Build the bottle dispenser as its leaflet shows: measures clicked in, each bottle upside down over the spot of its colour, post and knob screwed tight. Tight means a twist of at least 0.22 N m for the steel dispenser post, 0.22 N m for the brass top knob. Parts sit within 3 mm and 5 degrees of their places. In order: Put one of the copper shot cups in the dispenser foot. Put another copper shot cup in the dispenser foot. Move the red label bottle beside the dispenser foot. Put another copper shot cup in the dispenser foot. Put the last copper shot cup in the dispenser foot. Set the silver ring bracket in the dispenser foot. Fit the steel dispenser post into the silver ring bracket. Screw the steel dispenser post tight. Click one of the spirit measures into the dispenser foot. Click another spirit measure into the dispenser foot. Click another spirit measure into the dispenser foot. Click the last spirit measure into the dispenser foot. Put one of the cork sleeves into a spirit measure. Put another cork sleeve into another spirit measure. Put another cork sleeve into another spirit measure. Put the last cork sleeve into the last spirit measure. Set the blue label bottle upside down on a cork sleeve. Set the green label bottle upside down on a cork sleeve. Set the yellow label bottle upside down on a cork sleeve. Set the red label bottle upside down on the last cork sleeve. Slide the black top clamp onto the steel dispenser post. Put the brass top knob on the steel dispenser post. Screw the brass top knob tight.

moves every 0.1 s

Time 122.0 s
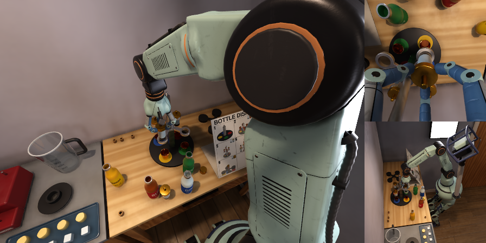C548 R478613348500600501403500524037t500473645i522513646m477513646e527517284

R498504500501500499500
R499504500
R500504500500500499500
R500503500
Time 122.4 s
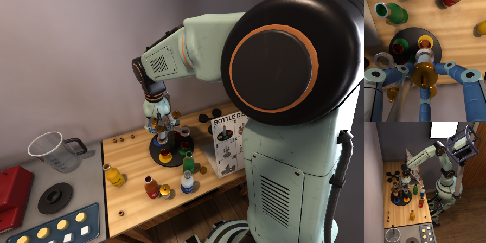C548 R478615348501600502403501524037t500473645i522513646m477513646e526517284

R500502500i476485487
R500501500
hold
hold
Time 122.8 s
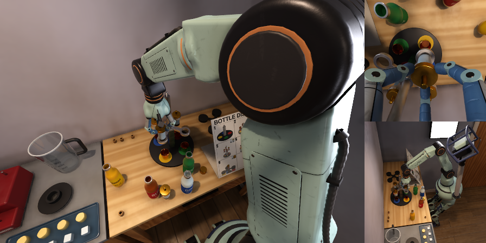C548 R478615348501600501403501524037t500473645i522512646m477513646e525518285

R500512500
R500524500
R500530501
R501530500
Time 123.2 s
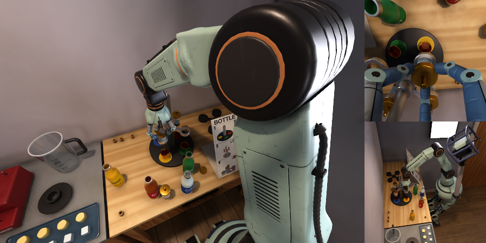C548 R478626348502600501403501524037t500473645i522512646m477513646e523519287

R501523499
R500514500
R500509500
R500507500
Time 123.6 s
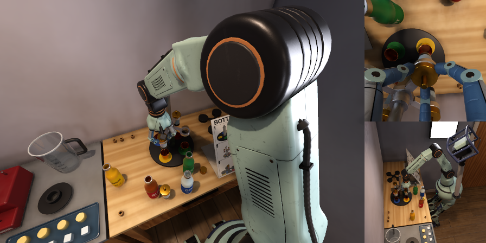C548 R478632348501600501403501524037t500473645i522512646m477513645e521521290

hold
hold
R500500500
R500498500
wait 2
Rt500515494i481489490m518488491
Rt500505499i493496498m506496498
Rt500499500i501500500m499500500
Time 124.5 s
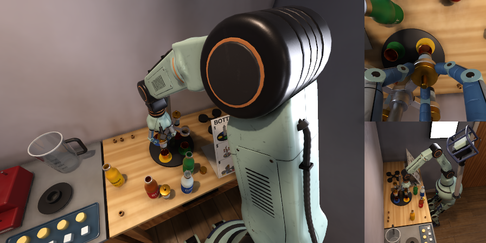C548 R478632348501600501403501524038t500472646i523513646m477514646e521521290

R501497500t500497500i503501500m498502500
R501488499t500495500i504502500m496502500
R502478497t500492500i508505500m493504500
R505472489500499501500t500494500
